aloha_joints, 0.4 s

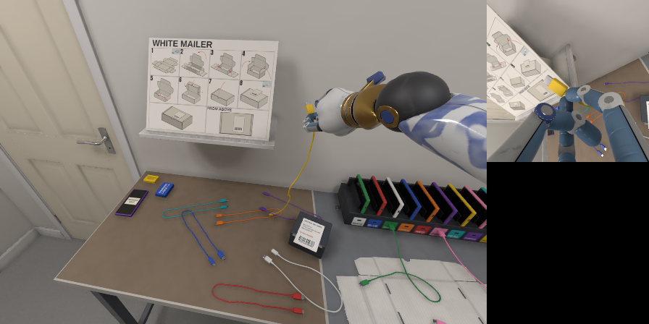R joints 100 34 134 106 135 -39 15, 529 82 498, 83 31 -47, -38 -31 -87, 11, tips 0 28 101, 7 1 143, -6 1 143. Torso joints 530. Base. Camera 26 166 719, 79 13 -60, 17 -99 0
[1.743, 0.589, 2.340, 1.842, 2.355, -0.685, 0.263, 0.08, 0.000, 0.028, 0.101, 0.007, 0.001, 0.143, -0.006, 0.001, 0.143, 0.530, 0.000, 0.000, 0.000]

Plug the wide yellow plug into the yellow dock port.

[1.556, 0.602, 2.363, 1.643, 1.968, -1.055, 0.739, 0.00, 0.000, 0.028, 0.100, 0.004, 0.001, 0.141, -0.002, 0.000, 0.141, 0.531, 0.000, 0.000, 0.000]
